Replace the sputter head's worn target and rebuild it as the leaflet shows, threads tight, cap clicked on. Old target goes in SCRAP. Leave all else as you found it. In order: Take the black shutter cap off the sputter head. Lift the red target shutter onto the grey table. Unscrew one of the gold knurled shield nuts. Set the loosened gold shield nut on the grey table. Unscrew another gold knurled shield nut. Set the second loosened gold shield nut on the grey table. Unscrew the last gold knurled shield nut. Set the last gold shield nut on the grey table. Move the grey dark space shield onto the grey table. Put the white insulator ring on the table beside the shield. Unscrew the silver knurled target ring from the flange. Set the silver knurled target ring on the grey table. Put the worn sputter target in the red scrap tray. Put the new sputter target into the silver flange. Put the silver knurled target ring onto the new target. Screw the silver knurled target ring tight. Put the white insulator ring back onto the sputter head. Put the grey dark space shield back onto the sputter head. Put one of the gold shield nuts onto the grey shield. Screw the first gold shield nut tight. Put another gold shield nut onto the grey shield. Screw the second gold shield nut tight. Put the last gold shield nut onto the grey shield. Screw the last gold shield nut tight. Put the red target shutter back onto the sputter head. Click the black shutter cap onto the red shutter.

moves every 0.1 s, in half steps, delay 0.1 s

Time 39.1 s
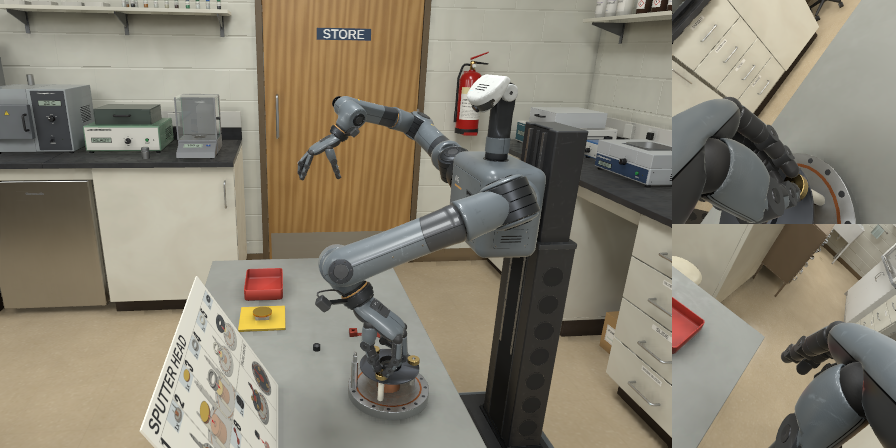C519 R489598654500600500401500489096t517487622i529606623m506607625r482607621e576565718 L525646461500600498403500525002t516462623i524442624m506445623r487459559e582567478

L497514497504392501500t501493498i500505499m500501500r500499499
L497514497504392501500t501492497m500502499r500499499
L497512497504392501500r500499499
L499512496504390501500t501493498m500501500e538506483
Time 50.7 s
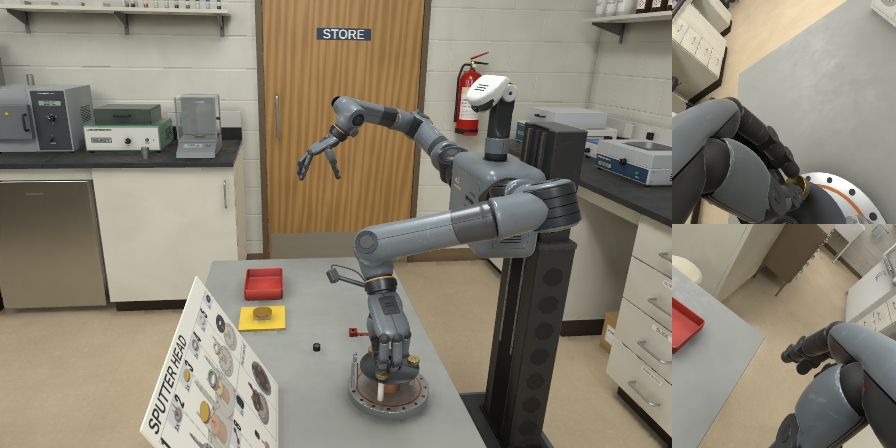C519 R489598653500600501401500489096t517487622i529606623m506607625r482607621e576565718 L525645462500600500479500598006t517464623i524442625m506442625r487459566e604566473

L502498499498608501500
L502498499499602502500e591502514
L502498499499596502500
L501502498499572504500
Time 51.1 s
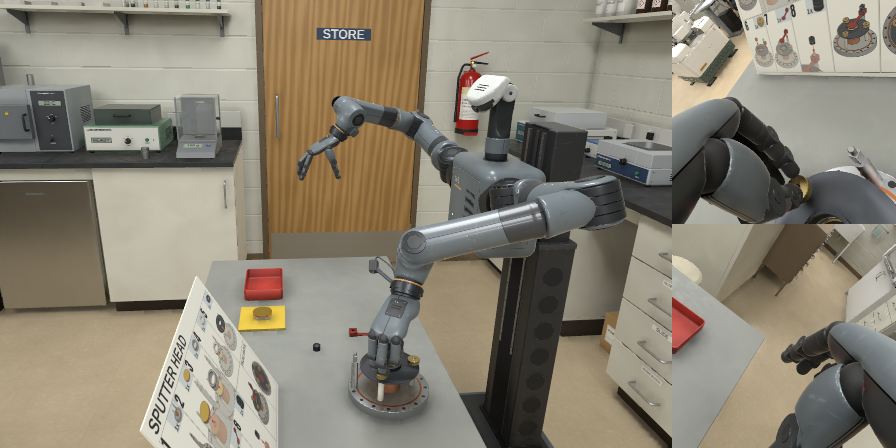C519 R489598653500600501401500489096t517487622i529606623m506607625r482607621e576565718 L525645462501600500556500583006t517464623i524442625m506442625r487459566e624565475

L502510494501534502500
L499512496501504502500
L500514500502490501500
L499510502502474501500
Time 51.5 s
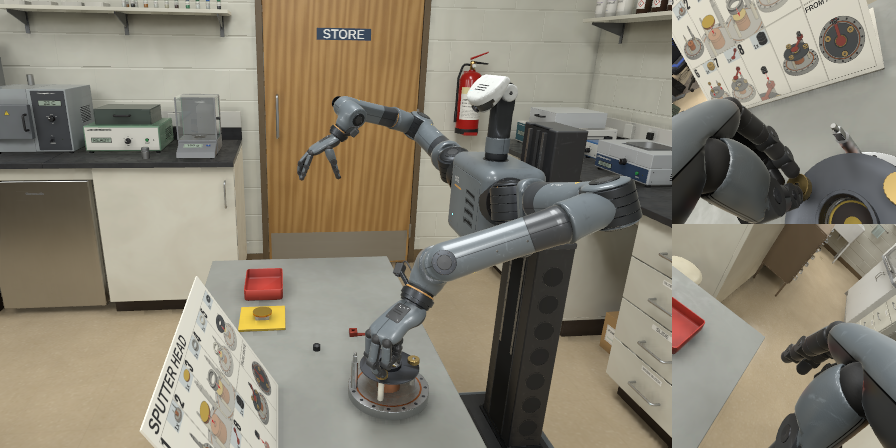C519 R489598653500600501401500489096t517487622i529606623m506607625r482607621e576565718 L525646462500600499579501561006t517464623i524442625m506442625r487459566e629565476

L501508502502452499500
L500510500502426499500
L499510502502404499500t500500501m500502499
L499512502503394497500t500500501i500499500
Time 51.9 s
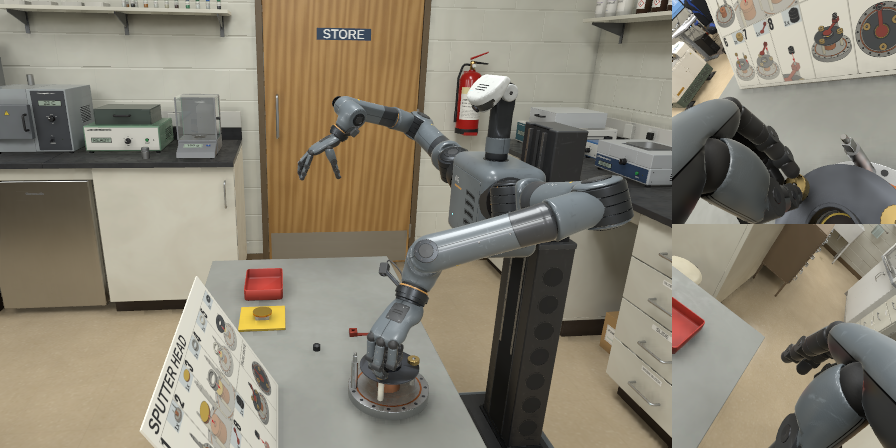C519 R489597653500600501401500489096t517487622i529606623m506607625r482607621e576565718 L525646462499600500555501584006t517464623i524443624m506441625r487459566e623565475

L498512501503390497500
L498512501503388497500
L497514503503388497500t501501500m500503499e399510506
L497514503502390499500e408508512
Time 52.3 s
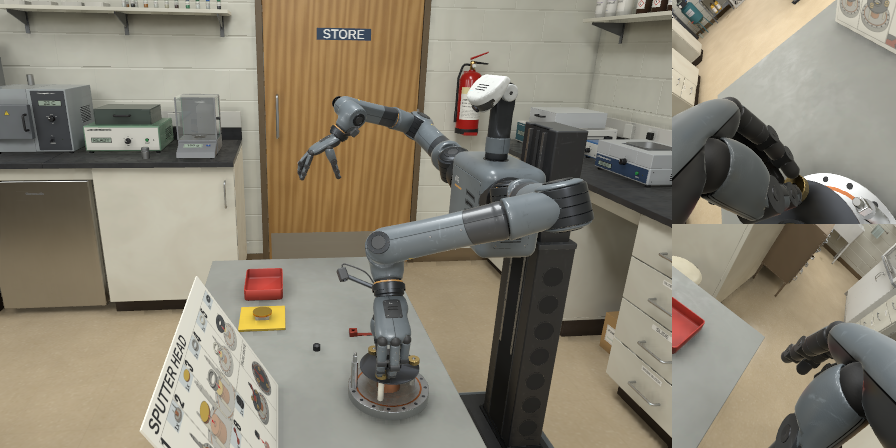C519 R489598654500600501401500489096t517487622i529606623m506607625r482607621e576565718 L525646461499600500478500598005t516463624i524443624m506441625r487459566e603566473

L497514503502392499500i500499501e420516514
L498514501503390497500m500504498
L496514501505390497500
L496514499504390499500t501501500i500498501m500504498
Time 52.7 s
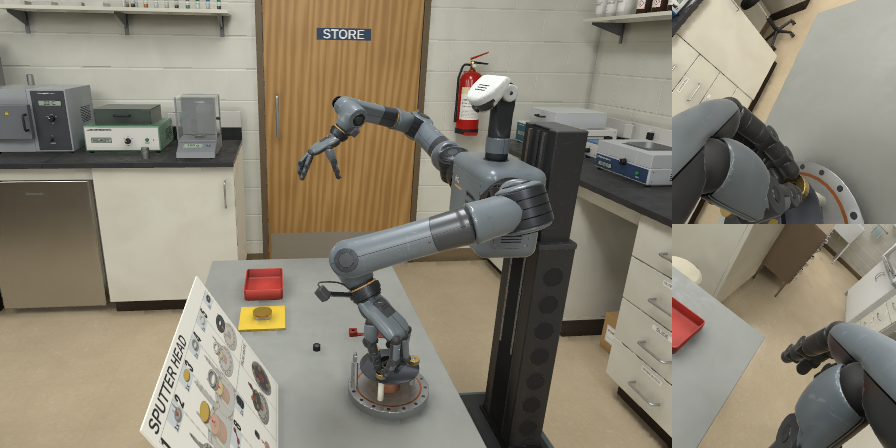C519 R489598654500600500401500489096t517487622i529606623m506607625r482607621e576565718 L525646461499600499414500551006t516464624i524443624m506441625r487459566e587569475

L496512499504390499500
L497512497504390499500
L495512497502390501500t501501500i500497501m500505498
L497510495502392501500
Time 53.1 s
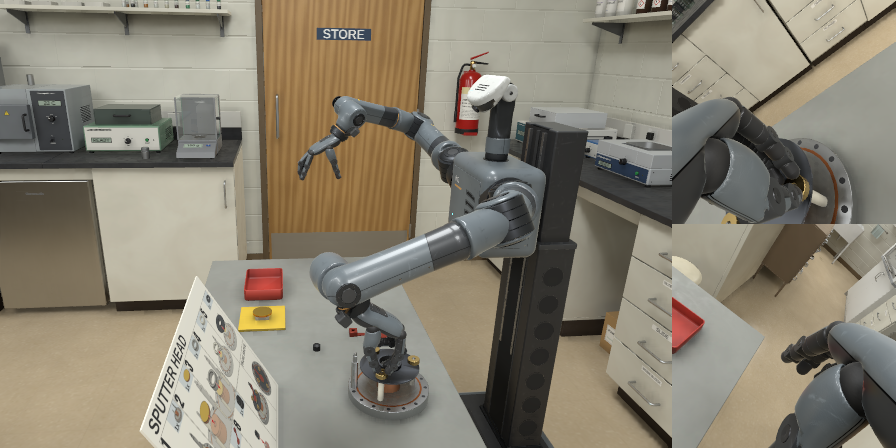C519 R489598654500600500401500489096t517487622i529606623m506607625r482607621e576565718 L526646462500600500404500472006t517464623i524443624m506441625r487459566e581575476

L498510493504390501500
L498508493504390501500
L498508493502390501500i500497501e564484484
L500506494502390501500m500506498
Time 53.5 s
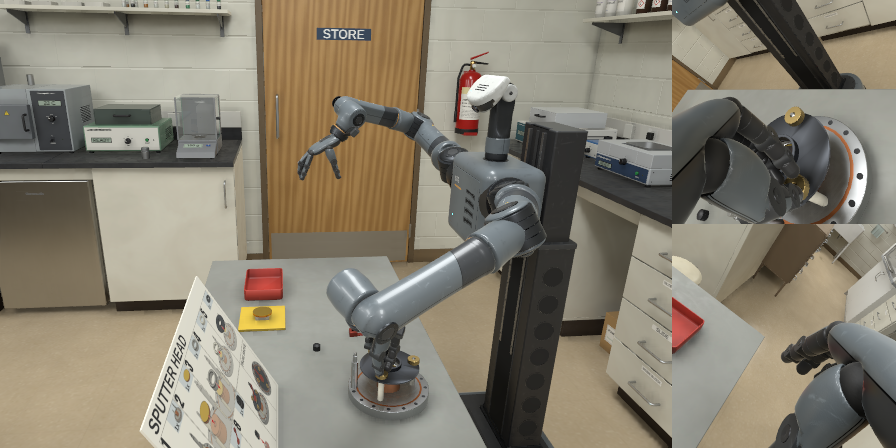C519 R489598654500600500401500489096t517487622i529606623m506607625r482607621e576565718 L525646462500600500453500411006t518464623i524442625m506441625r487459566e587578474

L500506494502388501500m500507497
L502506494502388501500
L502506494502390501500t499500501
L503506497502390501500
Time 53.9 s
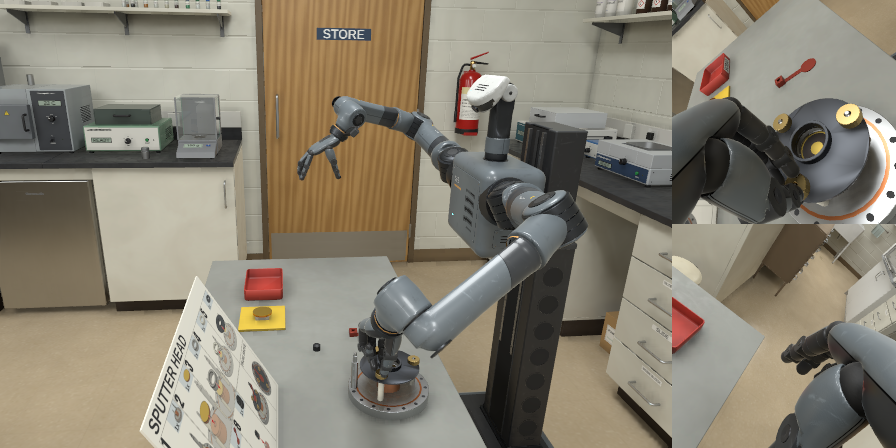C519 R489598654500600500401500489096t517487622i529606623m506607625r482607621e576565718 L525647462500600499533499405007t518465623i524442625m506441625r487459566e605572472

L503508497502390501500
L502508499504396501500t499500500m500507496
L502508499504408501500
L502508499502418501500i500498500
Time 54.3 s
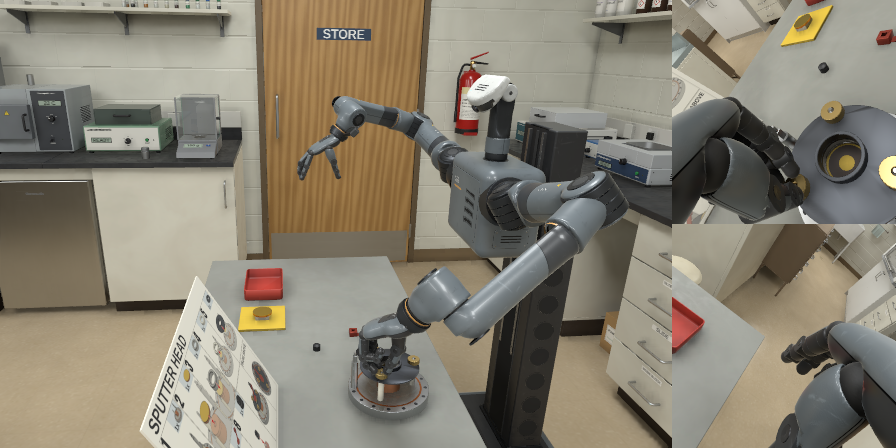C519 R489598654500600500401500489096t517487622i529606623m506607625r482607621e576565718 L525647462500600499590500457006t517464624i524442625m506441625r487459566e622563475

L502498501502444501500
L502488501
L502486501i500501500m500508496
Li500502500m500500501
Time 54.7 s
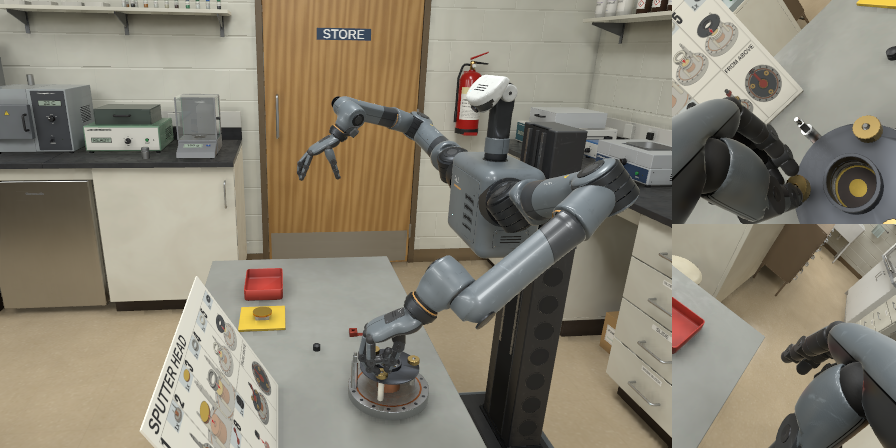C519 R489598653500600501401500489096t517487622i529606623m506607625r482607621e576565718 L525646462500600500600500496005t516465624i525440625m506446623r487459566e627558478

Lm500495503
hold
hold
hold
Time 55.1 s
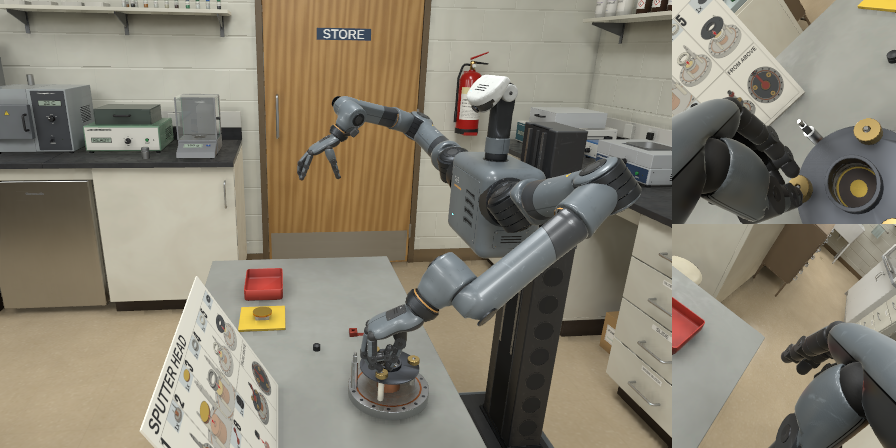C519 R489598653500600501401500489096t517487622i529606623m506607625r482607621e576565718 L526645462499600500600501497005t516465624i524442625m506444624r487459566e627558478

L501502498500522500500t500503500i500497500m500496501
L499502498498550499500t500509500i501491500m500490501
L497502495498578499500t500511500i501489500m500488500
L499502496498598499500
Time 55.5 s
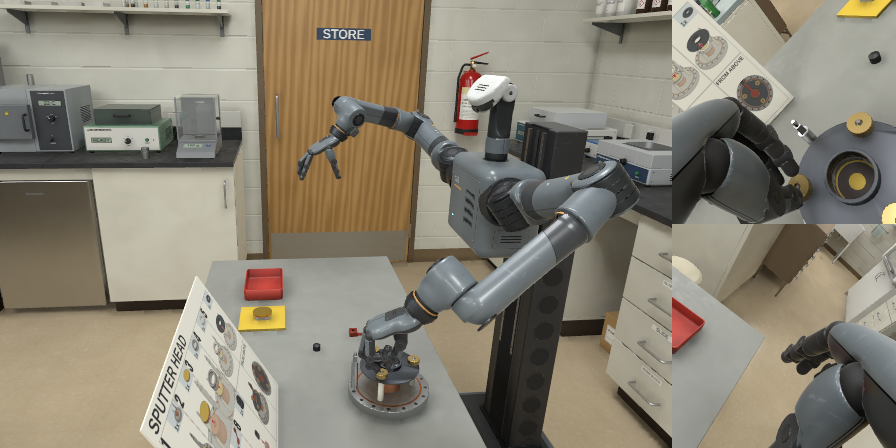C519 R489597653500600501401500489096t517487622i529606623m506607625r482607621e576565718 L526645462500600500598500479012t516468624i525439625m506439625r487459566e626560477

L499500498498608499500
L499498498498610499500m500499500
L501500498498610499500
L500502500498610499500
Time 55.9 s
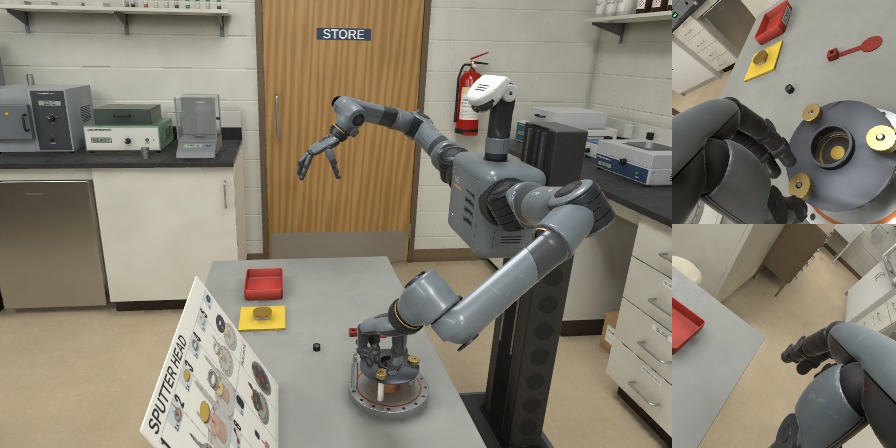C519 R489598653500600501401500489096t517487622i529606623m506607625r482607621e576565718 L525645461499600500555500416029t516476624i526431625m506431625r487459566e612569472

L500502500499610498500
L500502500497612497500e406528512
L498502501496612499500
L498502501496610499500
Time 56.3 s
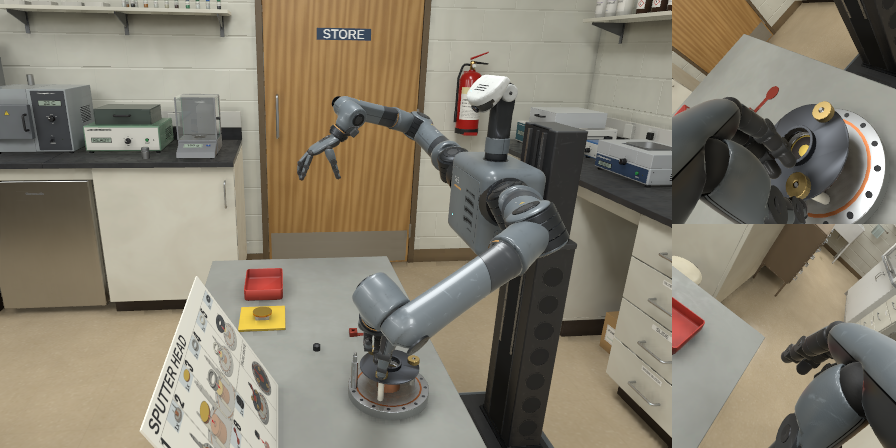C519 R489598653500600501401500489096t517487622i529606623m506607625r482607621e576565718 L525645461498600501475500403029t516476624i526431625m506431625r487459566e593577472

L499504502494610498500
L499502502494610498500
L499502502496610499500
L499504502496610499500
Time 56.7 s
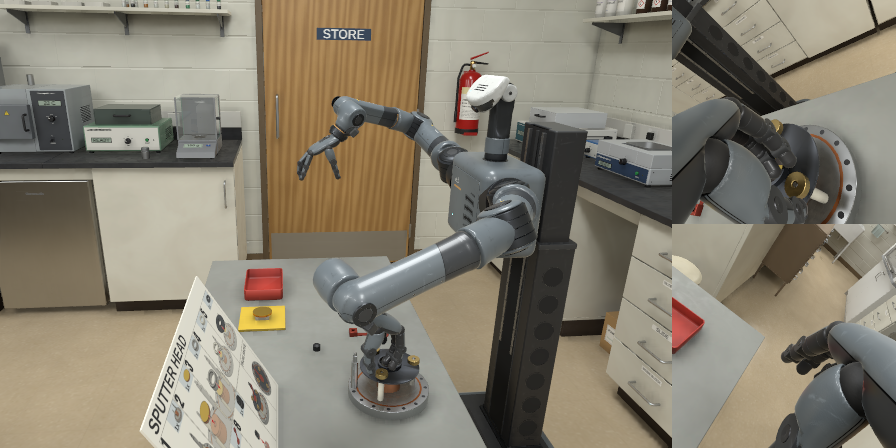C519 R489598653500600501401500489096t517487622i529606623m506607625r482607621e576565718 L525645461499600501412499453029t516476624i526431625m506431625r487459566e582577476

L502502501494612500500
L502502501496612501500e530466496
L502500501496610501500
L500498500496610501500
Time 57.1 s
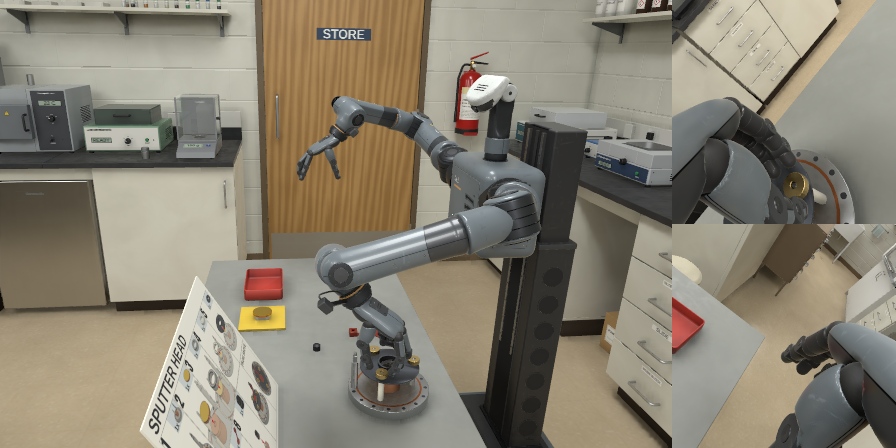C519 R489598653500600501401500489096t517487622i529606623m506607625r482607621e576565718 L525645461500600501410499543029t516476624i526431625m506431625r487459566e587570475

L501498498498610501500
L501498498498610501500
L500496500498610501500
L502496501498608501500
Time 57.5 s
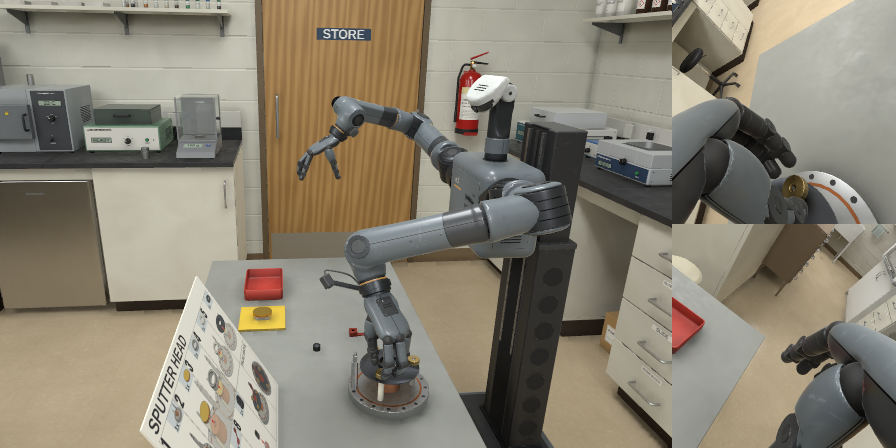C519 R489598653500600501401500489096t517487622i529606623m506607625r482607621e576565718 L525645461500600500461500592029t516476624i526431625m506431625r487459566e599567473

L502498499498608501500
L502498499498608501500
L502498499499602502500
L502498499501596502500e570498517
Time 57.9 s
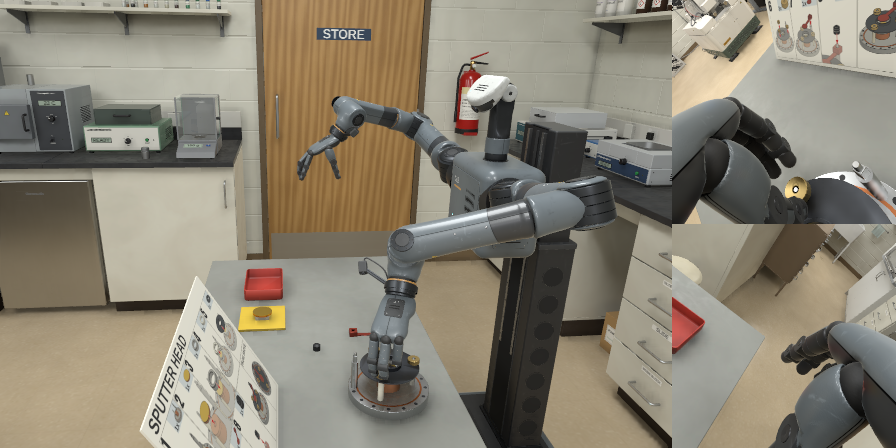C519 R489598653500600501401500489096t517487622i529606623m506607625r482607621e576565718 L525645462500600500541500591029t516476624i526431625m506431625r487459566e619564474

L501502496499568504500
L499510496499530504500
L501518496
L499518498
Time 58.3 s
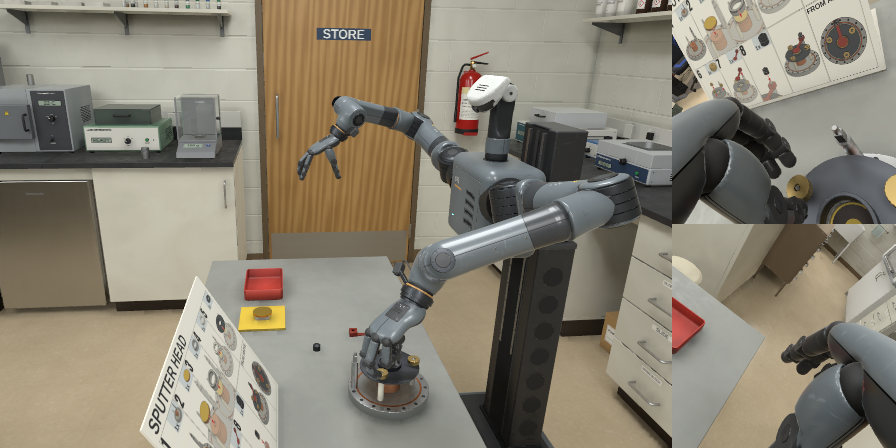C519 R489597653500600501401500489096t517487622i529606623m506607625r482607621e576565718 L525646462500600499580501560029t516476624i526431625m506431625r487459566e629564477

L500512500
L500504500
hold
hold
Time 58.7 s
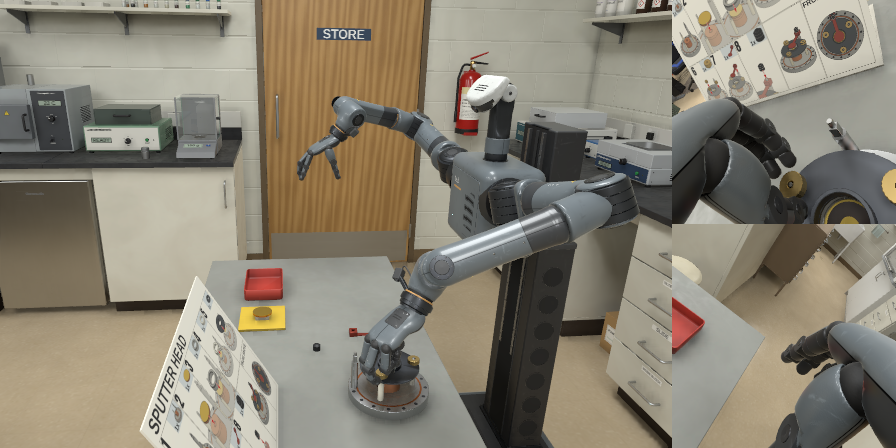C519 R489598653500600501401500489096t517487622i529606623m506607625r482607621e576565718 L525649461499600500580501560029t516476624i526431625m506431625r487459566e628564476

Lt501497500i500501500m500501500
Lt501493500i499506500m500505500
L502502501m500505500
L501502502500498500500t500499500i499506500m500505500
L499502502500496500500t500500499i499506500m500505500
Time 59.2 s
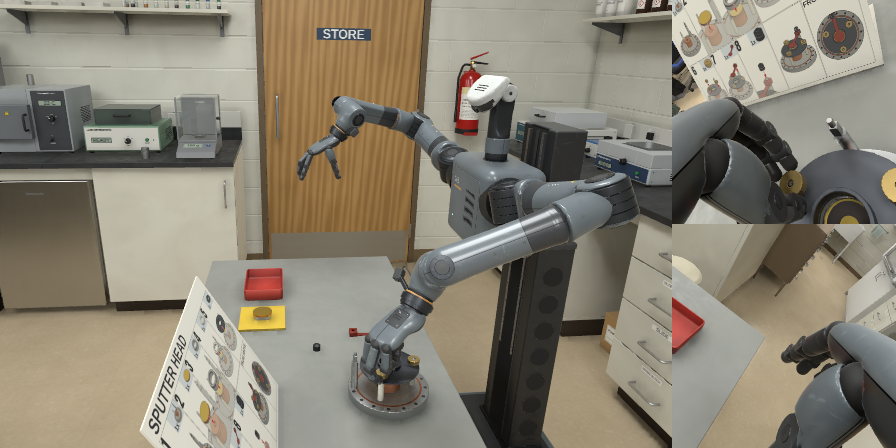C519 R489598653500600501401500489096t517487622i529606623m506607625r482607621e576565718 L525649462499600500579501561020t517473624i525436625m506436625r487459566e628564476

L498502501500492500500i500501500m500505500
L500500500502484501500m500505500
L502500501502464501500i500500499m500505500
L499500502501442498500t501496499i500505499m500501499
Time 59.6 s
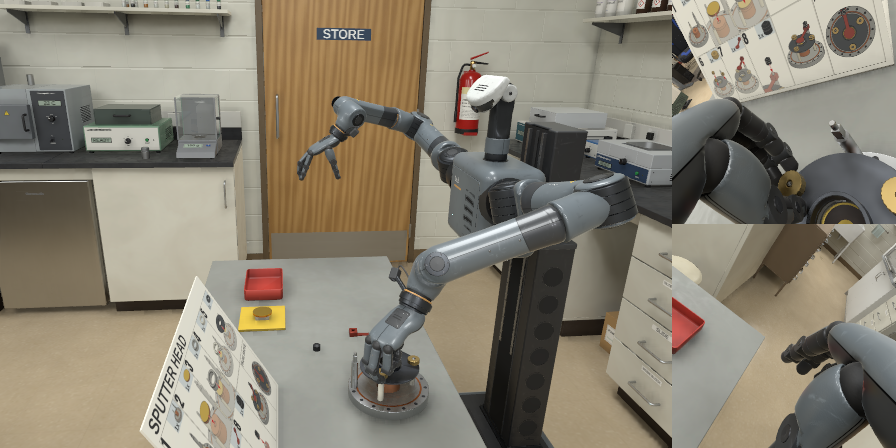C519 R489598653500600501401500489096t517487622i529606623m506607625r482607621e576565718 L525649462499600501570500572019t516474624i525436625m506440625r487459566e626564476

L499502502501418498500t501491498i499508498m500503498r500500498
L497502503502400499500t502488497i499510497m500504497r500500497
L497504503502392499500t503488498
L497504503501392498500r500500497e398510495
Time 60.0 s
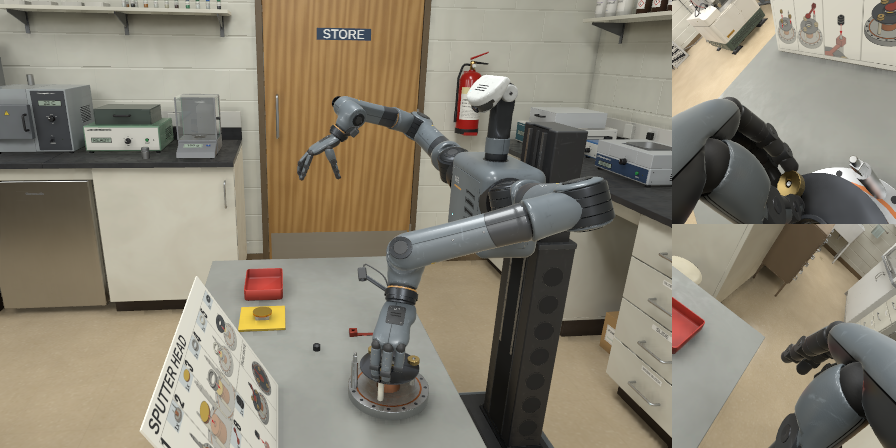C519 R489598653500600501401500489096t517487622i529606623m506607625r482607621e576565718 L525649461499600501518499598016t515472623i525438625m506441624r487459564e616565474

L497504503501392496500i499508498r500500497
L497504503503390497500t504488497
L497504503502390499500r500500497
L495506503502392499500
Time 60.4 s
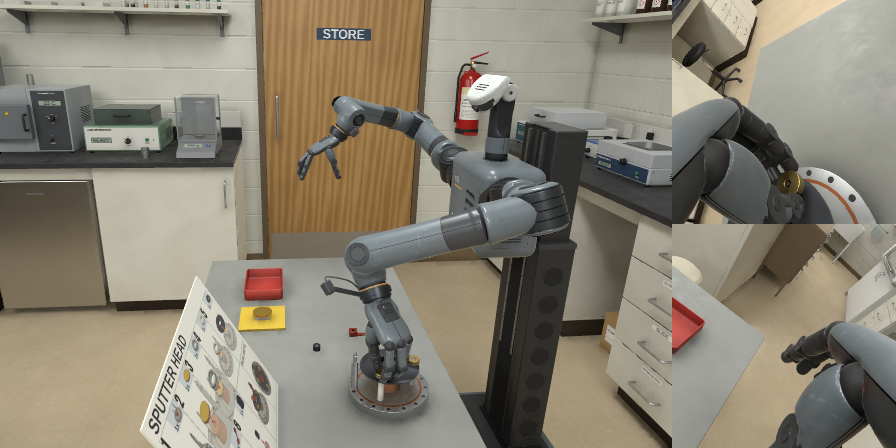C519 R489598653500600501401500489096t517487622i529606623m506607625r482607621e576565718 L525648461499600500441499580016t515471623i525438625m506441624r487459561e596568473

L496506501502392499500
L496504499502392499500t503490497r500499498
L497504497504390499500
L497502497504390501500e478524504
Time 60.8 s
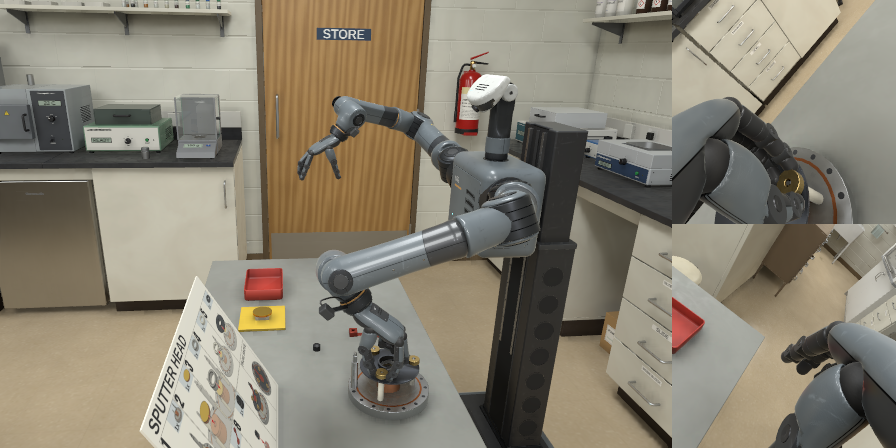C519 R489598653500600501401500489096t517487622i529606623m506607625r482607621e576565718 L525649462500600499401500513016t516471623i525437625m506441624r487459558e583574476

L497502495502390501500i499510497r500499498
L497500495502392501500
L498500493502392501500
L500500494501390502500
